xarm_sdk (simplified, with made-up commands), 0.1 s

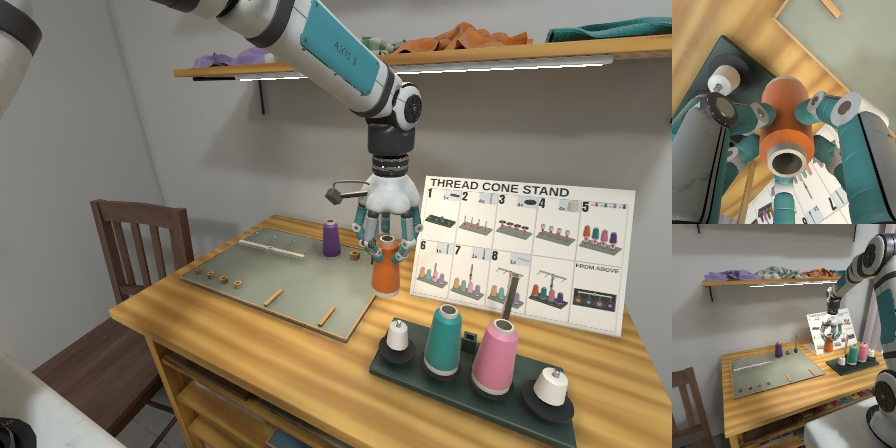R 597 -194 198, 0 0 -100, 97 -25 0, 40, tips 0 -25 146, 26 -8 146, 17 24 147, -17 24 146, -25 -8 147. Base. Camera 106 -348 490, 80 42 -42, 45 -89 -3
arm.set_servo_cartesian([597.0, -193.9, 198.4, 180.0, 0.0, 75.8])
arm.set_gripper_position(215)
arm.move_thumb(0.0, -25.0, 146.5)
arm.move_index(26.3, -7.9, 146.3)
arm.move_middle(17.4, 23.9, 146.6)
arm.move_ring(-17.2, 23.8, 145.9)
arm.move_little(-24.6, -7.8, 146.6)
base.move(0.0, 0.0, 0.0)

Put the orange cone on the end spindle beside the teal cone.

arm.set_servo_cartesian([555.8, -223.2, 209.7, 180.1, 0.3, 75.4])
arm.set_gripper_position(136)
arm.move_thumb(0.0, -16.8, 142.9)
arm.move_index(15.1, -4.6, 141.6)
arm.move_middle(8.7, 12.9, 140.7)
arm.move_ring(-11.5, 16.0, 141.8)
arm.move_little(-12.6, -3.8, 140.7)
base.move(0.2, -0.1, 0.0)
